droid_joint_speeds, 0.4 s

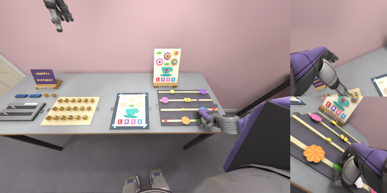R joints -15 82 -30 113 -4 -33 95, 282 -402 8, 0 0 -100, 98 -19 0, 11, tips 17 29 107, 18 65 108, 6 43 74, -10 40 66. L joints 99 34 -49 85 58 -103 36, 552 182 492, 0 0 -100, -100 0 0, 96, tips 15 12 123, 21 -106 124, 4 -106 125, -13 -107 122. Torso joints 533. Base. Head -11 52. Camera 86 -15 596, 61 -12 -78, -20 -98 0

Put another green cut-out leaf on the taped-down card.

[0.00, 0.00, 0.00, 0.00, 0.00, 0.00, 0.00, 0.96, 0.000, 0.005, 0.000, 0.001, -0.017, 0.000, 0.000, 0.000, 0.000, 0.000, 0.000, 0.000, 0.00, 0.00, 0.00, 0.00, 0.00, 0.00, 0.00, 0.00, 0.000, 0.000, 0.000, 0.000, 0.000, 0.000, 0.000, 0.000, 0.000, 0.000, 0.000, 0.000, 0.000, 0.000, 0.000, 0.000, 0.00, 0.00]
